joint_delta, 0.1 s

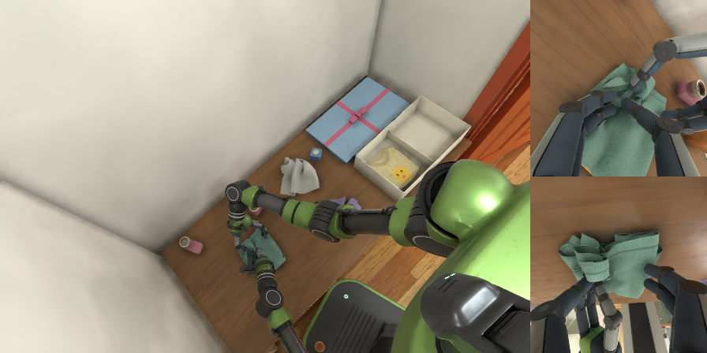R joints -6 31 52 48 -94 121, 540 -61 43, -51 13 -85, -25 -97 0, 70, tips 0 -45 146, 12 43 147, -12 43 147. L joints -25 -11 96 55 -25 89, 513 -6 33, 62 -17 -77, 28 -87 42, 5, tips 0 12 146, 12 -11 146, -12 -10 147. Torso joints 635. Base. Camera 185 80 1257, 35 -29 -89, -83 -54 -15

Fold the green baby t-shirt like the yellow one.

R500501499500500500501t500500500i500500500m500501500 L501501494509502490502t500500500i500500500m500497501 B500500500
